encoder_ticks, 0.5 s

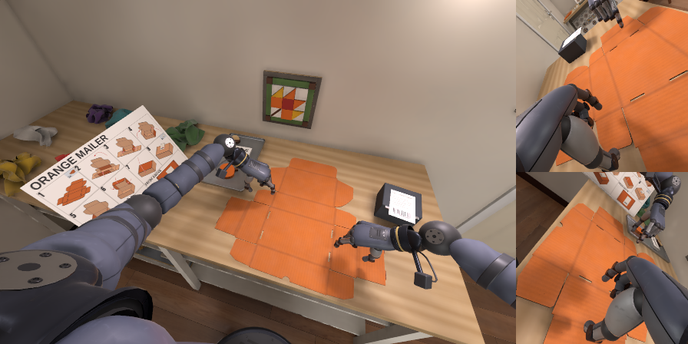R joints 55 52 -83 97 104 -42 -58, 458 -137 48, 1 12 -99, 9 99 12, 47, tips 15 5 122, 15 90 125, 6 44 75, -10 40 66, -21 39 60. L joints 39 30 -33 67 84 -76 -72, 573 193 48, 1 -12 -99, -15 98 -12, 46, tips 16 -6 122, 15 -89 125, 6 -44 74, -10 -40 66, -22 -39 60. Torso joints 771. Base. Camera 125 29 663, 63 25 -73, 37 -93 0
2675,2635,1107,3156,3227,1567,1384,47,15,5,122,15,90,125,6,44,75,-10,40,66,-21,39,60,2490,2393,1669,2813,2999,1184,1226,46,16,-6,122,15,-89,125,6,-44,74,-10,-40,66,-22,-39,60,771,0,0,2048

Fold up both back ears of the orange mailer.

2721,2419,1153,2744,3331,1381,1134,32,14,16,108,16,78,108,6,44,74,-10,40,65,-21,38,60,2521,2364,1644,2719,2992,1159,1138,31,14,-16,108,16,-78,108,6,-43,74,-10,-41,66,-22,-40,60,772,0,0,2048
